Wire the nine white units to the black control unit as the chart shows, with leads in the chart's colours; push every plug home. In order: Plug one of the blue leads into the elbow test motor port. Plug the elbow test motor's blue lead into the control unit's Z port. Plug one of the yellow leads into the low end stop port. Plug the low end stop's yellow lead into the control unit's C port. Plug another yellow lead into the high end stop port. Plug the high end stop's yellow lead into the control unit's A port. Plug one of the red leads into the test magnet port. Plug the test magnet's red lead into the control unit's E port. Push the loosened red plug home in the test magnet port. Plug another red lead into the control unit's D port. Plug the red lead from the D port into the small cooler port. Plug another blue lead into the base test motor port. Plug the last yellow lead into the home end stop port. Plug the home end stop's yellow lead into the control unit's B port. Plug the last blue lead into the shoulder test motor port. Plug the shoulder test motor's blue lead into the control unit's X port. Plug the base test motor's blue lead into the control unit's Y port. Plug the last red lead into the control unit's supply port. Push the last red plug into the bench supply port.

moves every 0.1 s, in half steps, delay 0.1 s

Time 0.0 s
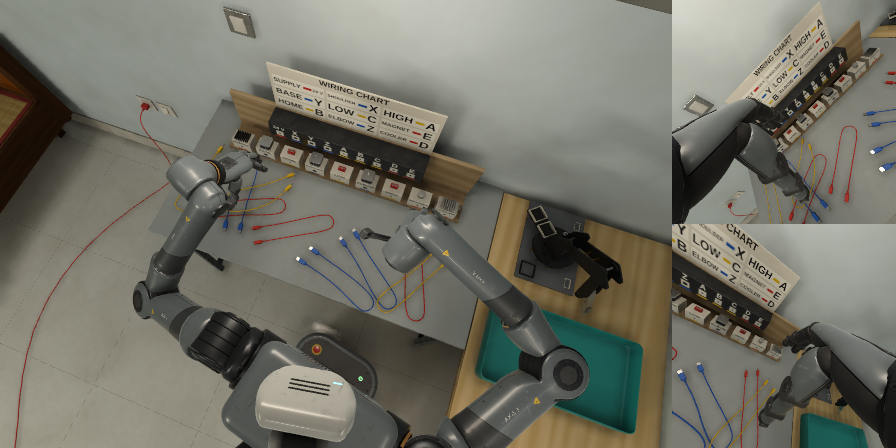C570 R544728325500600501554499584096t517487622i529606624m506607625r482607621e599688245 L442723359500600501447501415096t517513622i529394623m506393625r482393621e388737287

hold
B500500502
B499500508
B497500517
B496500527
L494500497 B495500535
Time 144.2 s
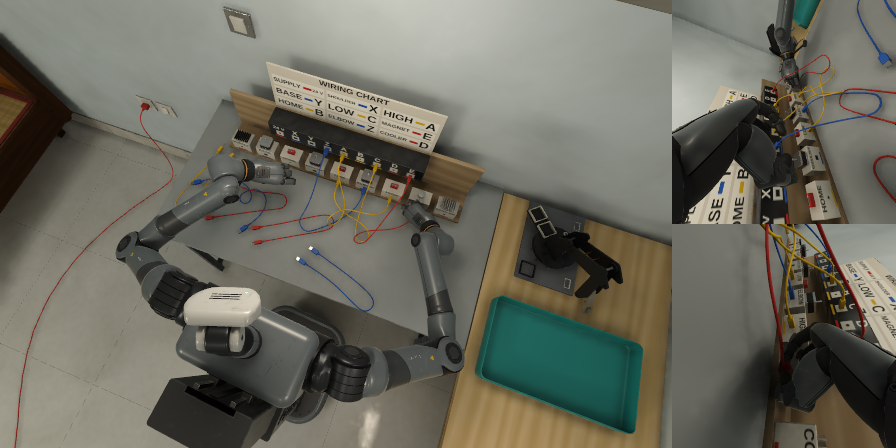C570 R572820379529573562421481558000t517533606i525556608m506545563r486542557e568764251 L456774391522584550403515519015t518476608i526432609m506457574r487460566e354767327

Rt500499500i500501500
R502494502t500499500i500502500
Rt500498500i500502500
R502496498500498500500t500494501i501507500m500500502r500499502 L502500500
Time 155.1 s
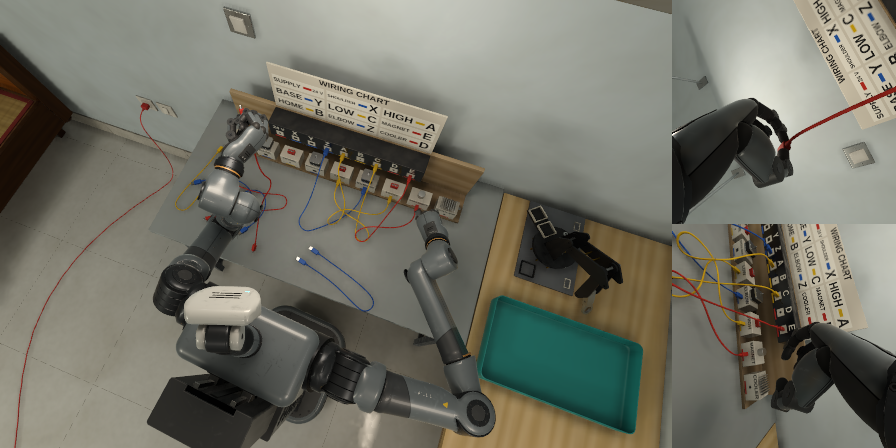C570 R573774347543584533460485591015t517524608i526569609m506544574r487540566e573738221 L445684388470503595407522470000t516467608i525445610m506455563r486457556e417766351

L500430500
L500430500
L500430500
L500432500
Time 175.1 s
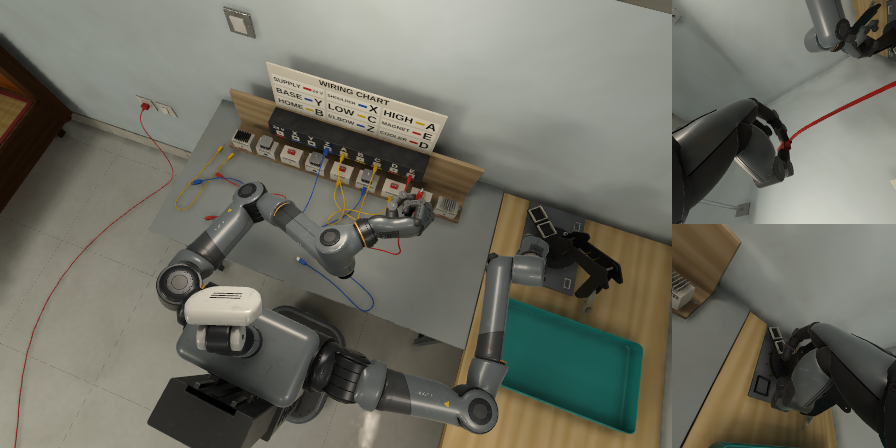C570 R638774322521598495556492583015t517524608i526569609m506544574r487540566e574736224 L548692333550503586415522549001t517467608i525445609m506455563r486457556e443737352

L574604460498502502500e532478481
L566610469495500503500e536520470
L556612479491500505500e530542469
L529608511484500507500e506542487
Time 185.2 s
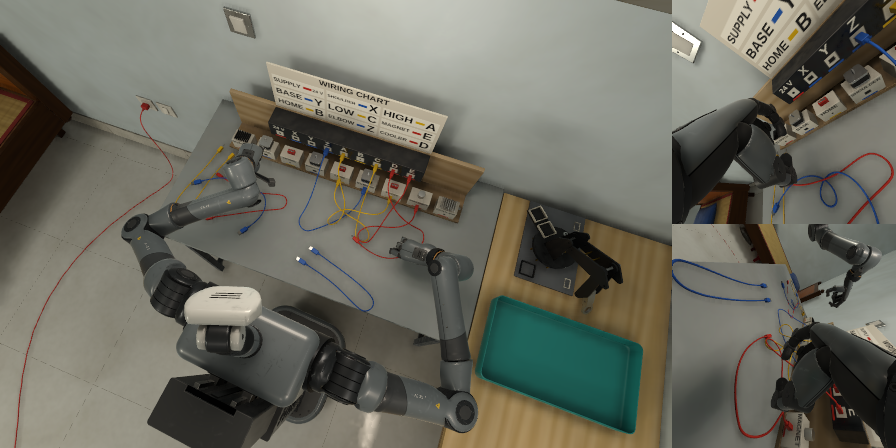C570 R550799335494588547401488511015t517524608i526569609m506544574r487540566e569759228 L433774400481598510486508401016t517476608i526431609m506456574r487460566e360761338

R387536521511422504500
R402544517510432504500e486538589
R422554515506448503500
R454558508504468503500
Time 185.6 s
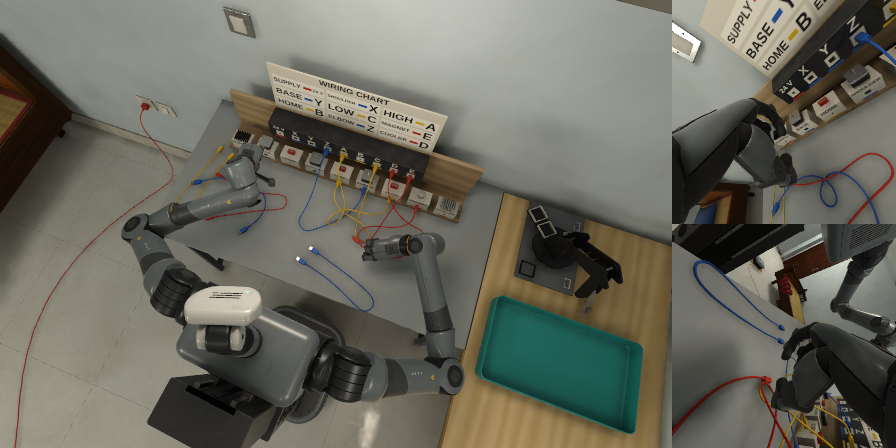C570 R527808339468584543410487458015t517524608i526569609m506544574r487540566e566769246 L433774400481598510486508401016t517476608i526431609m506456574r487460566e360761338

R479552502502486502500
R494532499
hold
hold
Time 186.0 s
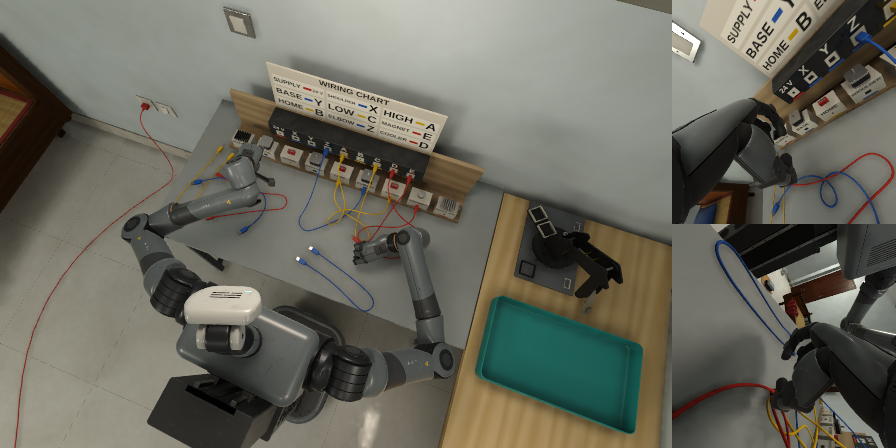C570 R522817340462583540415486449015t517524608i526569609m506544574r487540566e563772249 L433774400481598510486508401016t517476608i526431609m506456574r487460566e360761338

R500500500
hold
R502506502t500503499i500498499
R503512505500500498500t500502500i500499500
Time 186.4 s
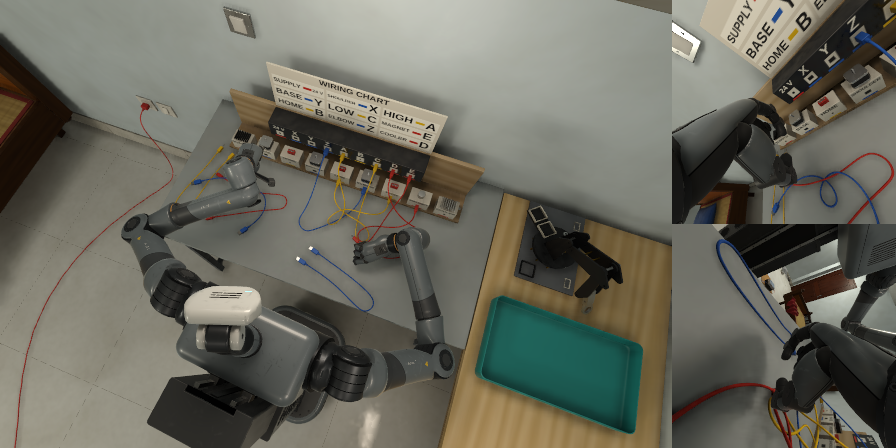C570 R522818340462584540415486449015t517524607i526568608m506544574r487540566e563772249 L433774400481598510486508401016t517476608i526431609m506456574r487460566e360761338

R505520507t500502500i500498500
R508528512t501504499i500496499m500500497r500500498
R508530514498500498500t500499500i500500501m500500501r500500501
R504526513i500501501m500500501r500500501
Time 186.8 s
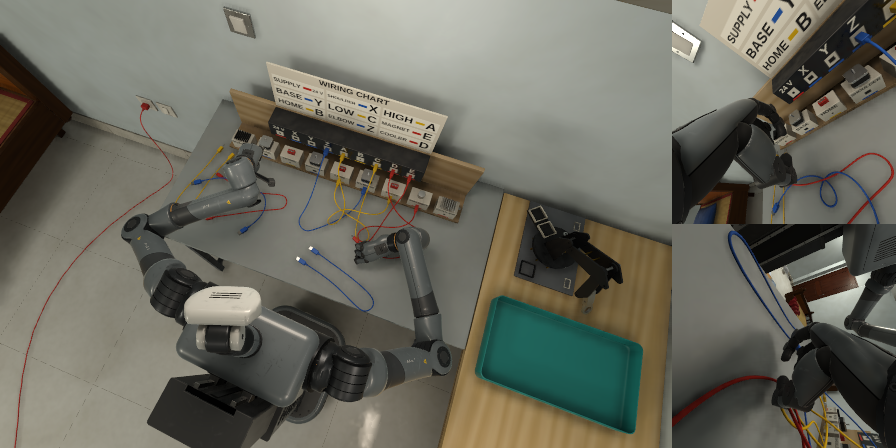C570 R524823342463584540415487449010t518527607i526565608m506544573r487540566e562773252 L433774400481598510486508401016t517476608i526431609m506456574r487460566e360761338

R496516513t500498501
R489508516
R482502521
R479502525
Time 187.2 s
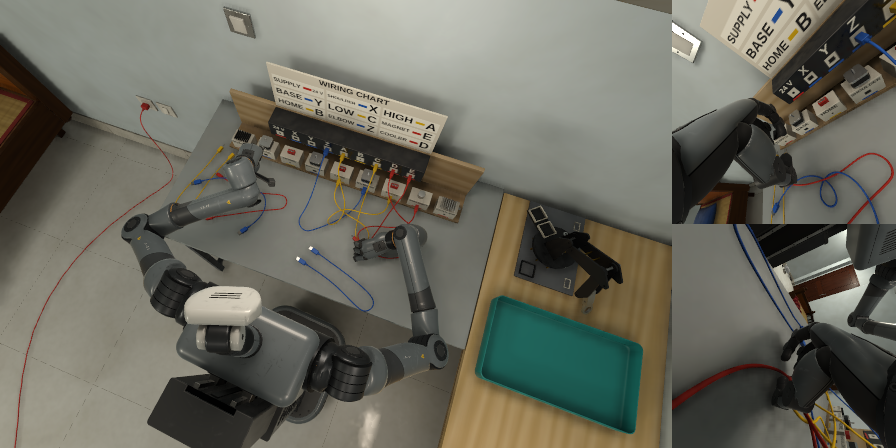C570 R522825346464584540415487449012t517526607i526567609m506544575r487540567e560774256 L433774400481598510486508401016t517476608i526431609m506456574r487460566e360761338

R477502526
R479504525
R484504520
R490504512
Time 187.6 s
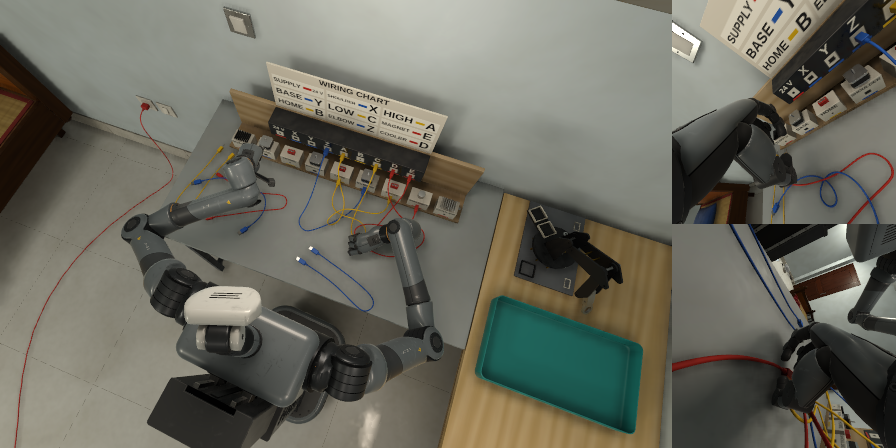C570 R518825350464584540415487449012t517526607i526567609m506544575r487540567e558775260 L433774400481598510486508401016t517476608i526431609m506456574r487460566e360761338

Rt500498501i500501500
hold
hold
hold
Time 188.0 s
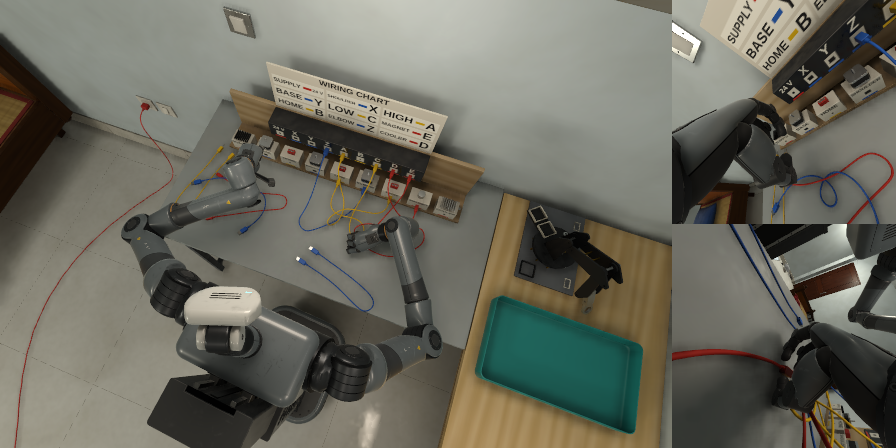C570 R517825351464584540415487449013t517526607i526567609m506544575r487540567e558776261 L433774400481598510486508401016t517476608i526431609m506456574r487460566e360761338

hold
hold
hold
Rt500498502
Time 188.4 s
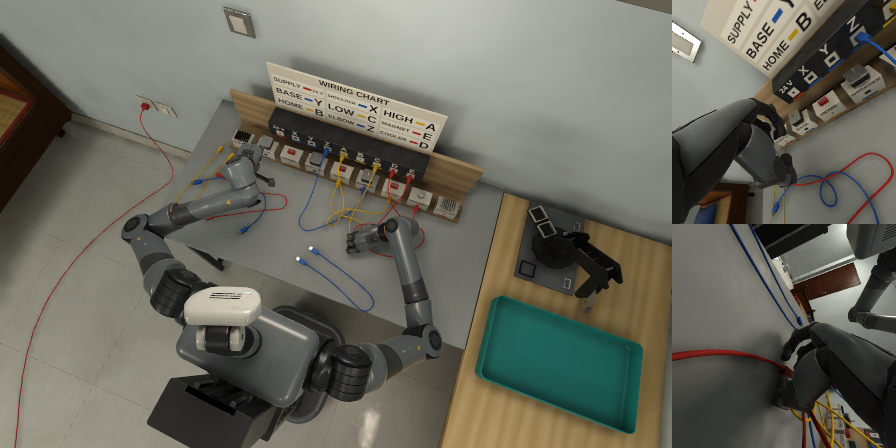C570 R517825351464584540415487449013t517526607i526567609m506544575r487540567e558776261 L433774400481598510486508401016t517476608i526431609m506456574r487460566e360761338

hold
R498504500500498502500t500497502
R495506503499492504500
R493508505499488504500
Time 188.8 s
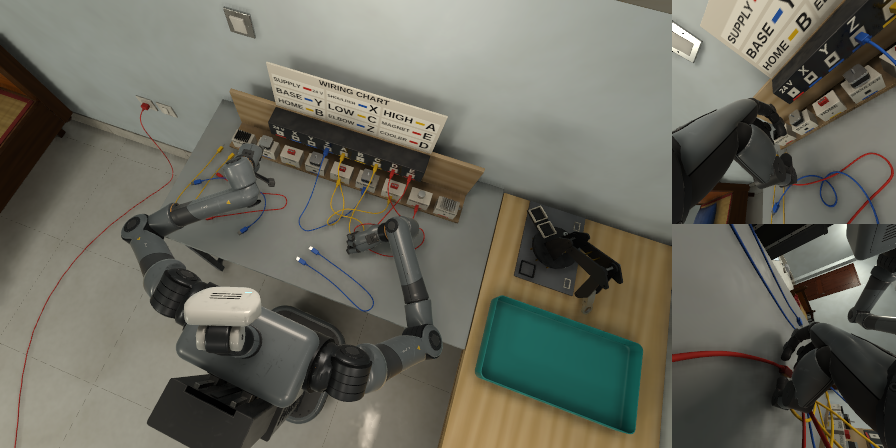C570 R517825351462584539416487447013t517525608i526567609m506544575r487540567e558776262 L433774400481598510486508401016t517476608i526431609m506456574r487460566e360761338

R493508505497490504500
R493506503497492504500t500502501i500497500
Rt500504500i499495500
hold
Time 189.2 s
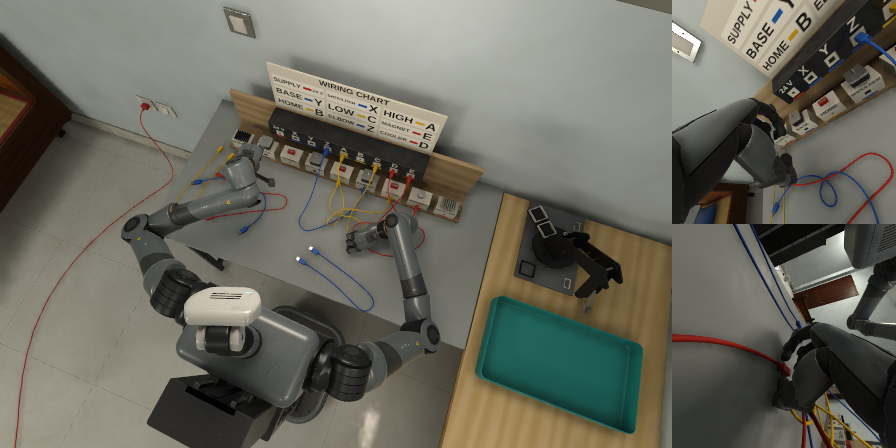C570 R516825352459584536419485443011t516527607i526565609m506544575r487540567e557775265 L433774400481598510486508401016t517476608i526431609m506456574r487460566e360761338

R498504500t501503500i499495500
Ri499495500
Rt501502500
Rt501503500i500495500
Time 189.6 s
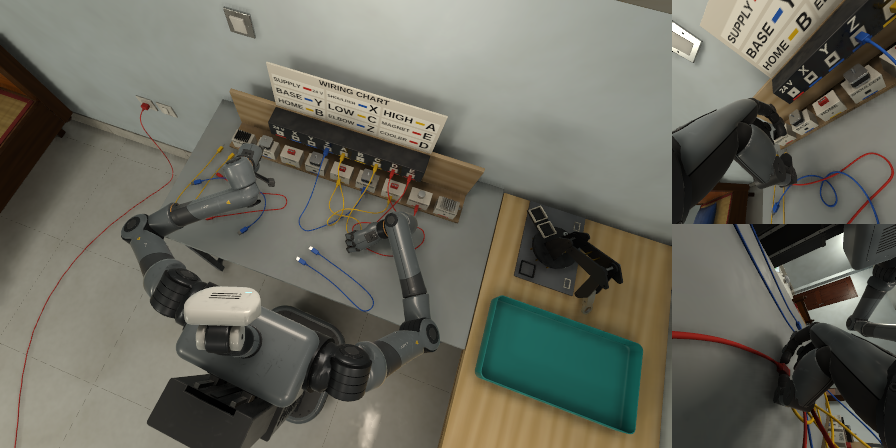C570 R515825352459584536420485443005t517530607i525559608m506544575r487540567e557775265 L433774400481598510486508401016t517476608i526431609m506456574r487460566e360761338

hold
Rt501503501i500496501
Rt500499500i500500501
Rt501507497i499494497m500500499r500500498
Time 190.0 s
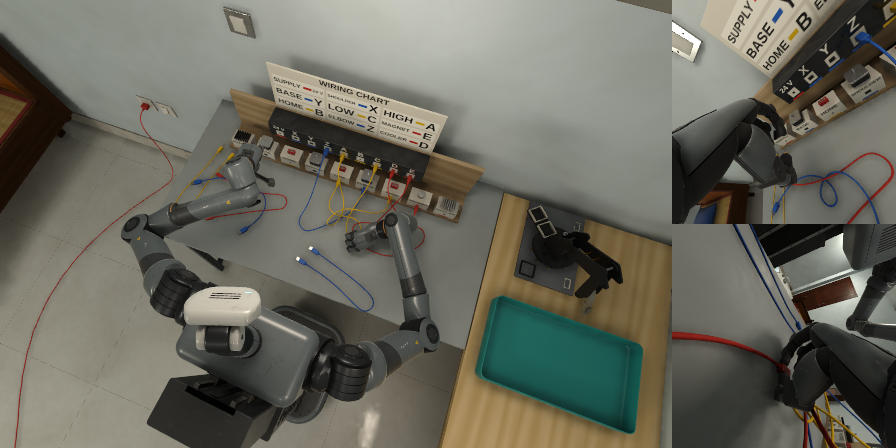C570 R515825352458584536420485443002t517531608i525556609m506544575r487540567e557775265 L433774400481598510486508401016t517476608i526431609m506456574r487460566e360761338

Rt502514494i499488493m500500497r500500497
Rt503518492i499484490r500500497
Rm500500497r500500497
Rm500500497r500500497
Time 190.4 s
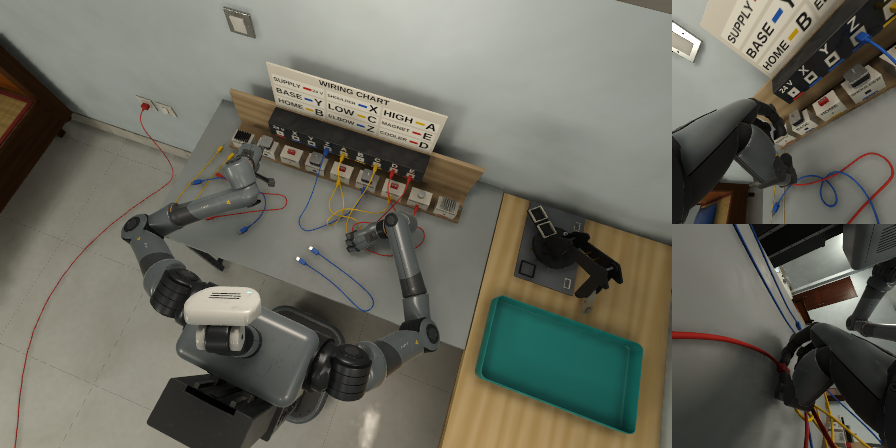C570 R515825352458584536420485443000t517534607i525556609m506544572r487540563e556775265 L433774400481598510486508401016t517476608i526431609m506456574r487460566e360761338

Ri499483490m500500497r500500497
Rm500500497r500500497
hold
Rt503517491m500500497r500501497
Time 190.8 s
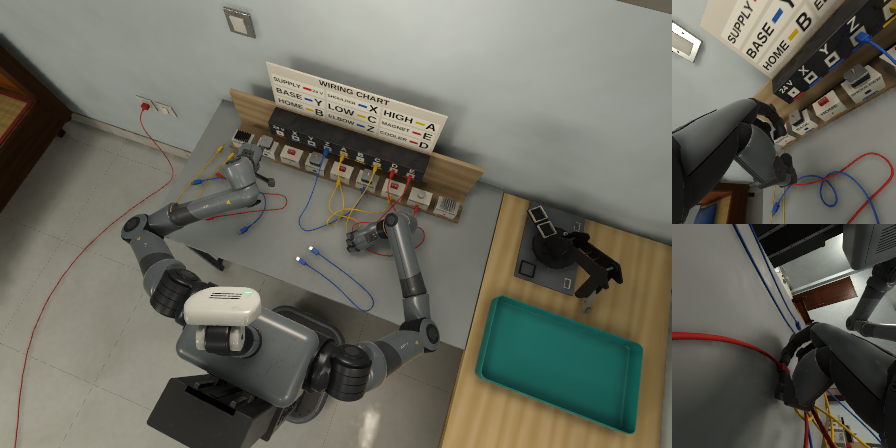C570 R515825352458584536420485443000t517534607i525556609m506544567r487540559e557775265 L433774400481598510486508401016t517476608i526431609m506456574r487460566e360761338

hold
Ri499483489m500500497
R504504499r500501499
R508502491
R512496478m500501499r500501499
R517484462
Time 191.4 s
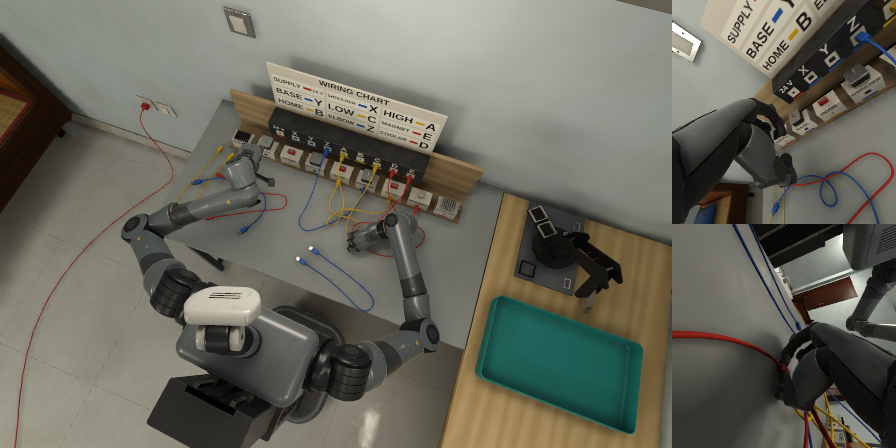C570 R516825351459584536419485443000t517533607i525556609m506544564r487542557e558775263 L433774400481598510486508401016t517476608i526431609m506456574r487460566e360761338

R520466457t503516492i499485490m500501499r500501499e526482454
R516442466t502511495i499488493
R516424480500504500500t502512495
R531420495500512500500t502514493i499486491
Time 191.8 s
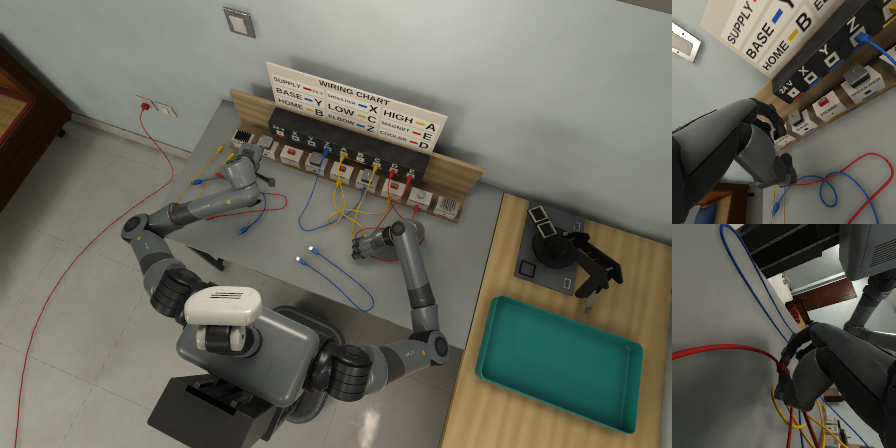C570 R519818344459584536419485443001t517533608i525556609m506545563r486543556e562772256 L433774400481598510486508401016t517476608i526431609m506456574r487460566e360761338

R554424507500524500500t503516492i499485490
R583440514500538502500t503517491i499483489
R606458519502550502500t504518490i499483488
R617472518502556500500t503517492i499484490
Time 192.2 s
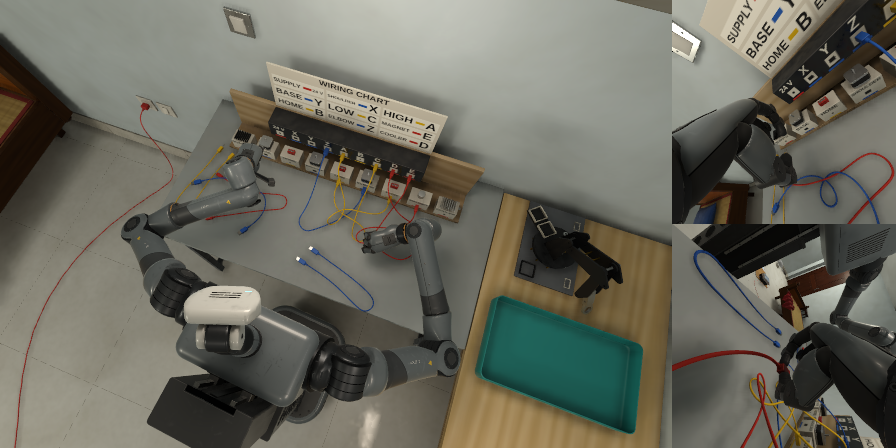C570 R531802345466584543410485458001t517533608i525556609m506545563r486543556e567766250 L433774400481598510486508401016t517476608i526431609m506456574r487460566e359761338

R618478521502556498500t503515493i499485491e513476458
R618478523502556498500t503517491i499484489e512476466
R618480523502558498500t504518490i499483488e509480471
R618488521502558498500e506486477
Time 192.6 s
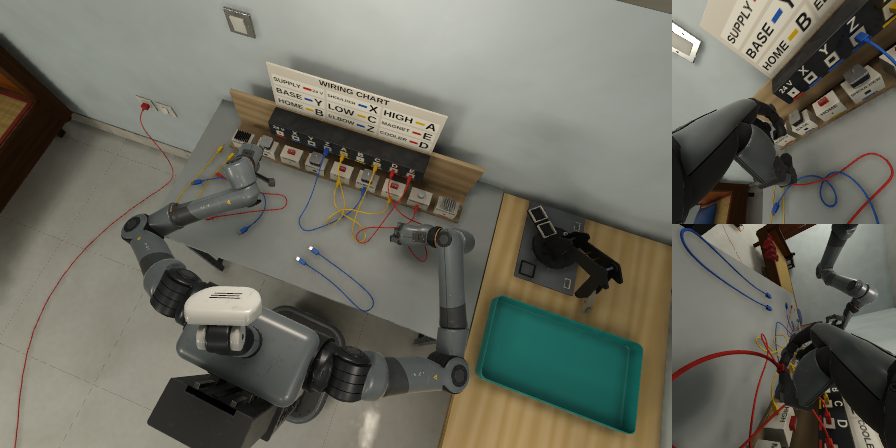C570 R560796350490583555401485503000t516533608i525556610m506545563r486543556e570761240 L433774400481598510486508401016t517476608i526431609m506456574r487460566e360761338

R614500520502556498500e503492484
R604526520502550498500e497504493
R588556521502542498500e493516505
R559578524500528498500
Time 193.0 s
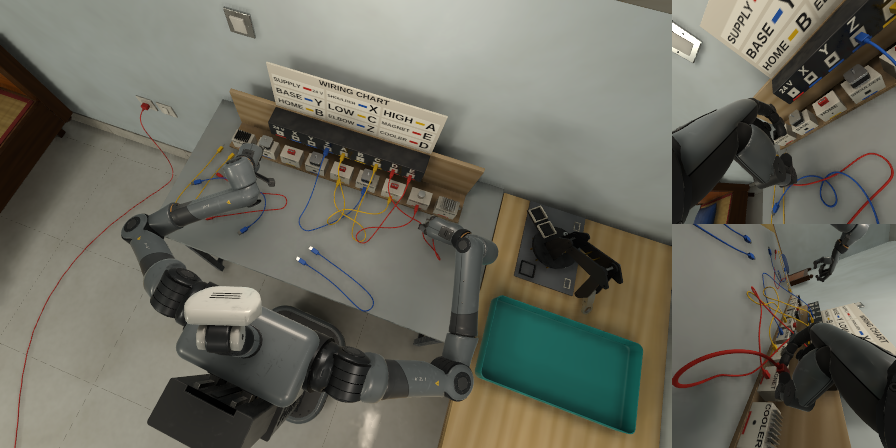C570 R584798355512582556410485541000t516533608i525556610m506545563r486543556e570761239 L433774400481598510486508401016t517476608i526431609m506456574r487460566e360761338

R536580529501514496500
R520566536
R514546539
R509526532
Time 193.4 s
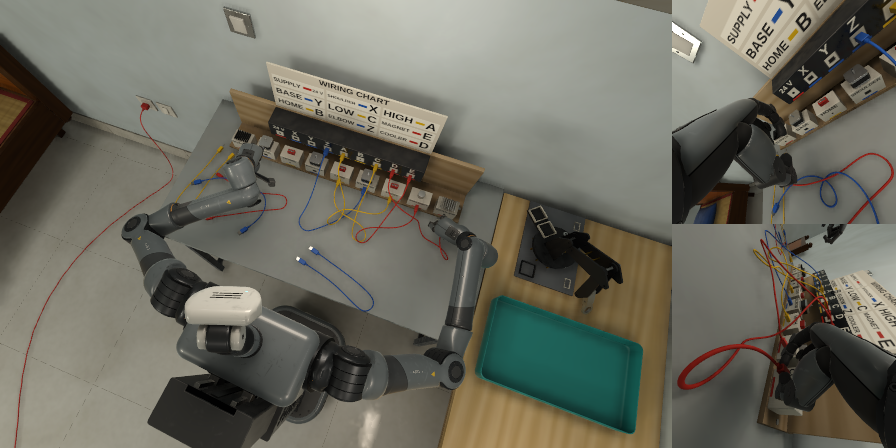C570 R593813362518582555414486549000t516533608i525556610m506545563r486543556e567766249 L433774400481598510486508401016t517476608i526431609m506456574r487460566e360761338

R505514519
Rt503516492i499484490
R500500502t502512495i499488493
Rt502509496i499491494
